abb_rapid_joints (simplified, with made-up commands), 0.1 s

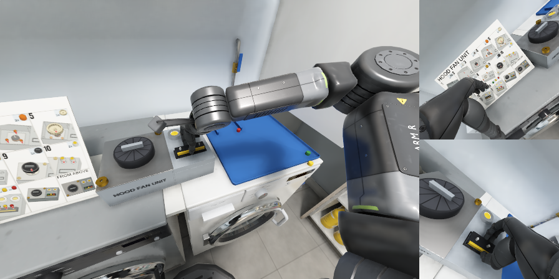R joints 128 37 -109 122 72 -71 87, 470 -92 115, 2 2 -100, 100 5 2, 25, tips 15 25 124, 24 65 125, 6 65 125, -10 43 56, -22 42 50. L joints 125 100 -76 124 97 -92 20, 331 422 204, 0 0 -100, -100 9 0, 96, tips 15 12 123, 21 -106 124, 4 -106 125, -13 -107 122, -28 -104 102. Torso joints 204. Base. Head -20 35. Camera 141 -28 446, 69 -28 -67, -34 -94 5
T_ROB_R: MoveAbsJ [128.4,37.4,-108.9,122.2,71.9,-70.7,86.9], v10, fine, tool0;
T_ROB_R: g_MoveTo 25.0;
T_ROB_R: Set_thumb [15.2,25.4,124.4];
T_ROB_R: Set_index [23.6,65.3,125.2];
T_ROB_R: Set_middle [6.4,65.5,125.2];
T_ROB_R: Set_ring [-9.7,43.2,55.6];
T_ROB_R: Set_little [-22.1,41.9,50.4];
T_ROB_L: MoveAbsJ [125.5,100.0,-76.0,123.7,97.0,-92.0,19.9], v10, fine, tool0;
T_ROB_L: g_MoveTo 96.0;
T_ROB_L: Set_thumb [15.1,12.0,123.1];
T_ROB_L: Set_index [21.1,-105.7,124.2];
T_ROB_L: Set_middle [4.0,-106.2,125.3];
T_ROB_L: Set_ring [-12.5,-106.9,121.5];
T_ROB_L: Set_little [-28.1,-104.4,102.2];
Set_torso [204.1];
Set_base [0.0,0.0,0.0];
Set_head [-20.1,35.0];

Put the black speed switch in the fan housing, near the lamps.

T_ROB_R: MoveAbsJ [128.4,37.4,-108.9,122.3,71.8,-70.7,87.0], v10, fine, tool0;
T_ROB_R: g_MoveTo 27.9;
T_ROB_R: Set_thumb [15.3,23.4,124.2];
T_ROB_R: Set_index [23.7,67.0,125.2];
T_ROB_R: Set_middle [6.6,66.8,125.2];
T_ROB_R: Set_ring [-9.8,43.4,55.5];
T_ROB_R: Set_little [-21.5,41.1,50.9];
Set_base [0.0,-0.2,0.0];
